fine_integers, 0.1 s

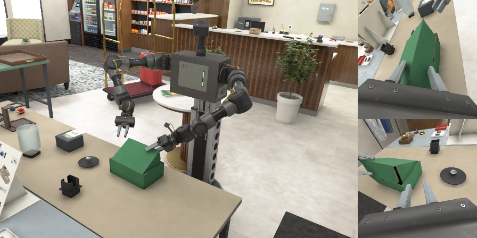R 638 -147 135, 77 44 -46, 49 -87 0, 29. L 678 95 137, 44 -72 -54, -78 -1 -62, 56. Base. Camera 1729 908 904, -78 -48 -40, -55 84 5
63785,-14705,13511,-23993,-6316,-14497,2948,67845,9497,13737,16059,-21424,14580,5632,0,0,0

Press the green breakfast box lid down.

63930,-14571,13411,-24005,-6319,-14473,2948,67608,9646,12551,16182,-21479,14168,5369,0,0,-3
